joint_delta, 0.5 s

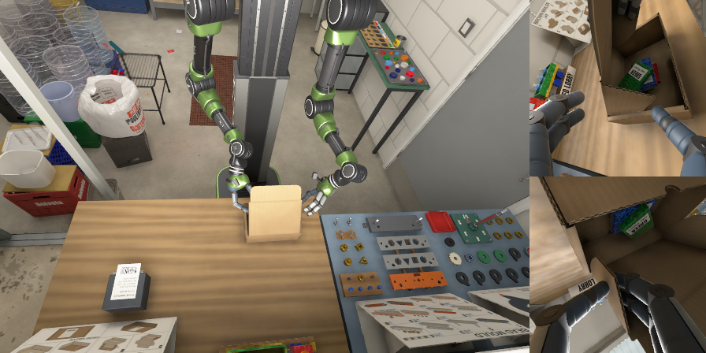R joints -26 -24 106 -46 -51 -23, 466 -99 931, 79 40 -47, -20 89 42, 0, tips 0 -18 144, 12 -2 145, -12 0 145. L joints 9 -2 95 30 -106 -38, 485 120 945, 42 -72 -55, -74 8 -67, 80, tips 0 49 145, 12 -47 147, -12 -48 147. Torso joints 767. Base. Camera 921 -222 1853, -54 18 -82, 14 98 12

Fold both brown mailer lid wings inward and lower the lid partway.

R502501498503502498500t500506498i500494497m500492496 L488513468505518514501t500500500i500500501m500500500 B500500500
